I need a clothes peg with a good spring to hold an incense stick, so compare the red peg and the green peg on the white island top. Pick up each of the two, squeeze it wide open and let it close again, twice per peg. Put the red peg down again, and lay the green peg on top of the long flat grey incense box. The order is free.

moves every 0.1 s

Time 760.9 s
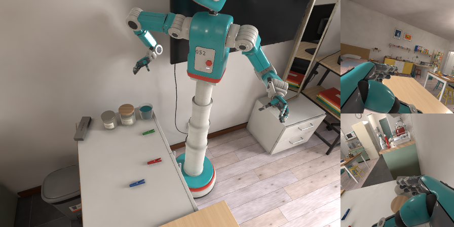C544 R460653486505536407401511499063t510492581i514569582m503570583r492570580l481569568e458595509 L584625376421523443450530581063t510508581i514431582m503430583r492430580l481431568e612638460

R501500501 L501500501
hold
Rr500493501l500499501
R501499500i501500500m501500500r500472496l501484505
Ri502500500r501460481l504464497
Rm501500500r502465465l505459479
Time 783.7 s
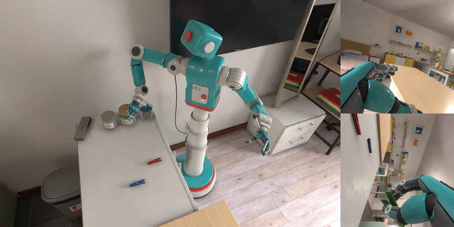C544 R445693438441567455524461411012t510519582i516541584m504541582r494527540l486526536e457637506 L584672375421523443450530581063t510508581i514431582m503430583r492430580l481431568e610686460

Rt502513496i499493498m499495498r500501499l500501499
Rt504525489i497487495m499489495
Rt506536477i496480490m499483490
Rt507538473i496478488m499481488r500500499l500501499
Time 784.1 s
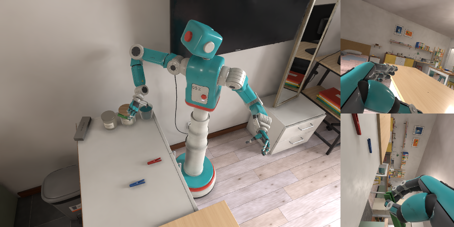C544 R445693438441567455524461411002t512526580i515538583m503537581r494528539l486527535e457637506 L584672375421523443450530581063t510508581i514431582m503430583r492430580l481431568e610686460

Rt505533475i496478487m499482488r500500498
Rt502530477i496478487m499483489
Rm499485490l500500499
Rm499487492r499501499
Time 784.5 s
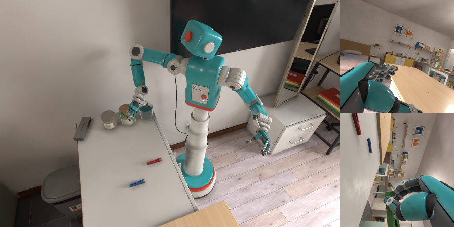C544 R445693438441567455524461411000t516527580i515538583m504534580r494527537l486527534e457637506 L584672375421523443450530581063t510508581i514431582m503430583r492430580l481431568e610686460

hold
Rt497528481i496481490m499489493
Rt494521488i497485493m500493495
Rt491516492i498488495m500495497
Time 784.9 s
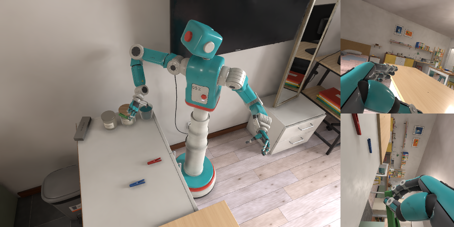C544 R445693438441567455524461411002t514525581i517538583m506537582r493528537l486527534e457637506 L584672375421523443450530581063t510508581i514431582m503430583r492430580l481431568e610686460

Rt490512494i498491496m499496498
Rt494510496i497494498m497495498
Rt502510497i499498499
Rt509510498i499500500m498492496
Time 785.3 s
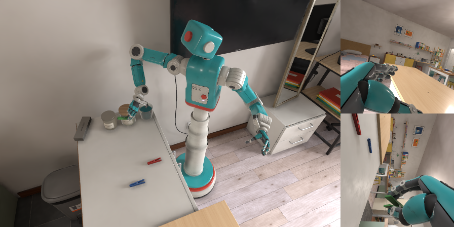C544 R445693438441567455524461411009t503520582i516537583m504542584r493528537l485527534e457637506 L584672375421523443450530581063t510508581i514431582m503430583r492430580l481431568e610686460

Rt510511497
Rt508511497m500493496
Rt504511497i499495498m500494497
Rt502522491i498488495m500489495r500500501l500500501
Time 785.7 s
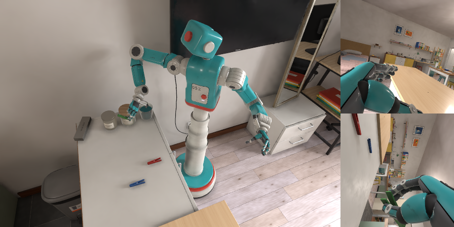C544 R445693438441567455524461411012t510519582i516541583m504540582r493528537l485527534e457637506 L584672375421523443450530581063t510508581i514431582m503430583r492430580l481431568e610686460

Rt504534480i496481491m499484491
Rt506539472i495478489m498480488
Rt507535474m498481488
Rm499481487r500500499l500500499
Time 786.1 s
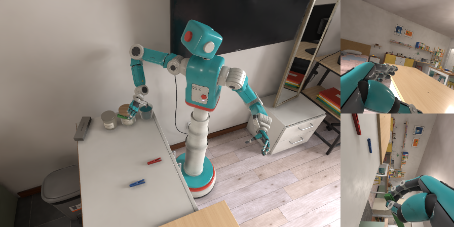C544 R445693438441567455524461411002t510525581i516536582m504538582r493528538l485527535e457637506 L584672375421523443450530581063t510508581i514431582m503430583r492430580l481431568e610686460

hold
Rt505529480i496484491m499483489
Rt502524486i497486493m499486492
Rm499487492
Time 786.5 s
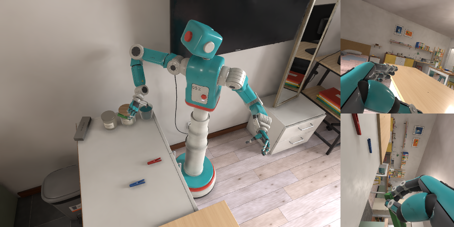C544 R445693438441567455524461411002t512525581i514537583m504536581r493528537l485527534e457637506 L584672375421523443450530581063t510508581i514431582m503430583r492430580l481431568e610686460

R494492502499505498500t500518491i498489495m500491495
R483481504496512496500t499514494i500491496m499494496
R476473505494516495500t498511496i501493497m499495497
R474471506494517494500t498509497i501495498m498496498
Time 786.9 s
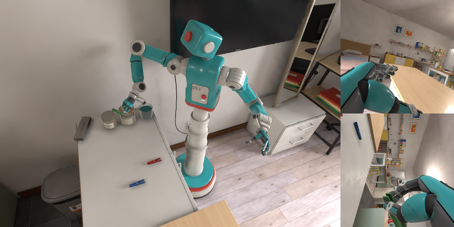C544 R437685439438568462506455411007t510521582i515538583m504538582r493528537l485527534e458633507 L584672375421523443450530581063t510508581i514431582m503430583r492430580l481431568e610686460

R473472506494517494500t498509497i501495499m500496499
R472474506494517494500i500497499m499496499l501500500
R471475507494518494500t501511497m500496498r500500501
R470475507493518494500t502511497i499497499l501500501
